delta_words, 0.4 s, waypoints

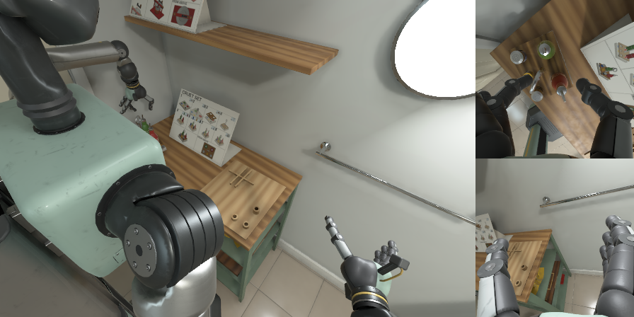R 313 498 264, 32 21 92, 90 25 -37, 126, tips 0 -75 145, 23 74 147, 0 74 147, -23 74 147. L -473 607 1012, -5 96 26, 98 -1 21, 59, tips 0 39 145, 23 -102 129, 0 -38 147, -23 -96 135. Base. Camera 851, 3 68 73, 100 -4 0

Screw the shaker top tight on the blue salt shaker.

R near 1 tipaway 0i500500500m500500500r500500500 L right 105 up 25 near 41 tipaway 27 cw 13 tipleft 3 open 1t500500500i500500500m500500500r500495496 B500500500
